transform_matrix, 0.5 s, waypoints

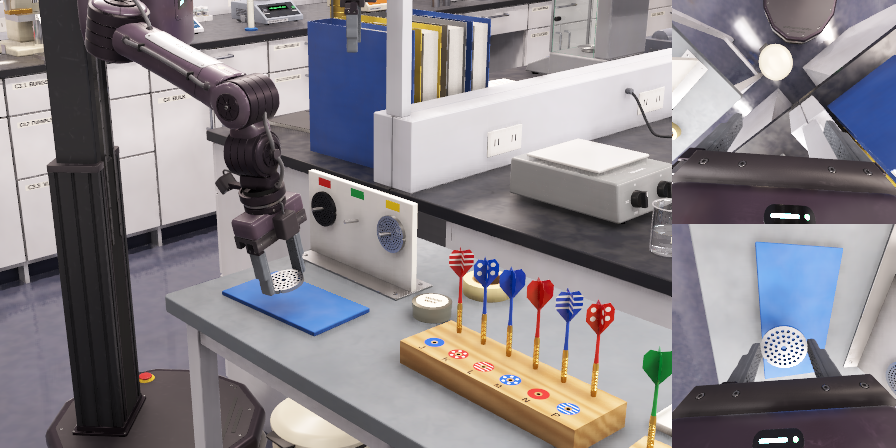R 414 -645 63, 16 12 -98, 56 80 20, 61. L 491 -73 331, 0 0 -100, 0 100 0, 110. Camera 609 -2006 640, -8 94 -34, 100 8 -1
right matrix: -0.810 0.563 0.164 0.414 0.583 0.803 0.124 -0.645 -0.062 0.196 -0.979 0.063; gripper: 0.061
left matrix: -1.000 0.000 -0.002 0.491 0.000 1.000 0.002 -0.073 0.002 0.002 -1.000 0.331; gripper: 0.110

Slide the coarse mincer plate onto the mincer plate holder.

right matrix: -0.717 0.467 0.518 0.451 0.690 0.577 0.436 -0.609 -0.095 0.670 -0.736 0.105; gripper: 0.051
left matrix: -1.000 0.000 -0.001 0.491 0.000 1.000 0.001 -0.073 0.001 0.001 -1.000 0.331
